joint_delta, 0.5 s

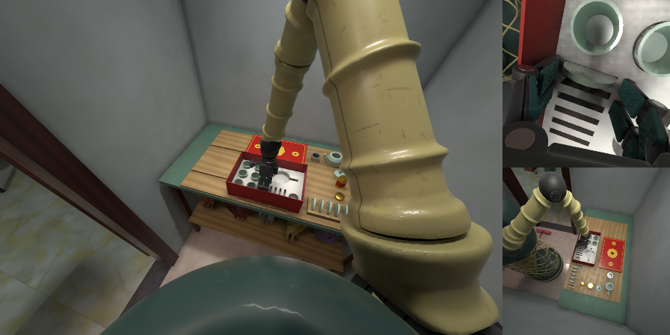R joints 135 1 0 120 12 -24 -70, 588 -204 86, -15 9 -98, 83 -52 -18, 73. Torso joints 644. Base. Head -14 47. Camera 129 -20 732, 67 -17 -73, -25 -97 0

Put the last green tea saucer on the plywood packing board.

R494502501500498508501500 B500500500 E501500
